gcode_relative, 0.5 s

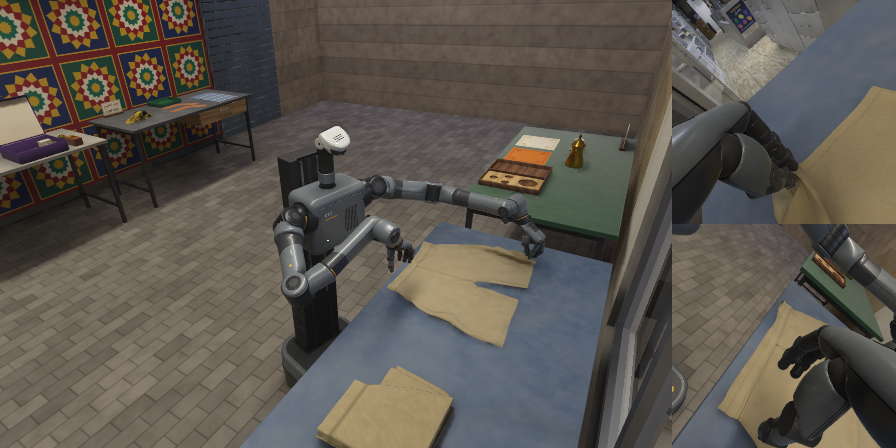R 375 53 133, 0 1 -100, -24 97 1, 63, tips 17 7 124, 27 86 125, 6 86 124, -16 86 121. L 646 559 57, 1 -6 -100, -100 -10 0, 0, tips 13 -38 124, 24 -48 124, 6 -51 125, -13 -47 121. Base. Camera 1268 -963 1071, -67 55 -49, 65 76 -5

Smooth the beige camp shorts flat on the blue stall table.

T1 G91 G1 X0.0 Y0.0 Z0.0 A0.0 B0.0 C0.0 S62.3
T2 G91 G1 X0.3 Y0.1 Z-6.4 A0.0 B0.0 C0.0 S54.9
T2 M100 (thumb) -4.6 66.0 18.6
T2 M100 (index) 5.1 -54.6 11.1
T2 M100 (middle) 0.0 -42.7 6.1
T2 M100 (ring) -2.7 -33.2 0.1
